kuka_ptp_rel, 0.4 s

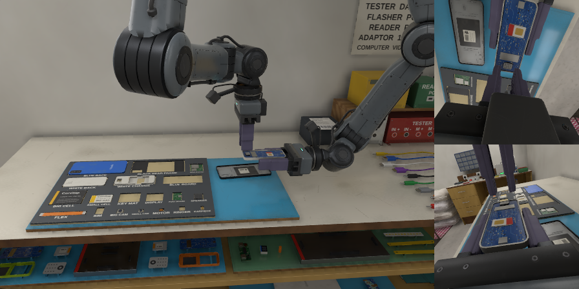R joints -12 15 -36 49 -52 50 142, 166 -7 100, 37 93 1, 93 -37 0, 49. L joints -12 16 -45 107 -43 -85 -21, 182 32 147, -1 -2 -100, -93 36 0, 20. Torso joints 693. Base. Camera -499 472 499, 81 -42 -40, -46 -89 1

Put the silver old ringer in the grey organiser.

R: PTP_REL {A1 -0.02, A2 0.05, A3 0.05, A4 0.04, A5 -0.05, A6 -0.02, A7 -0.01}
R: GRIP(35.2)
L: PTP_REL {A1 0.83, A2 -0.83, A3 -1.63, A4 -0.69, A5 0.69, A6 -0.97, A7 0.74}
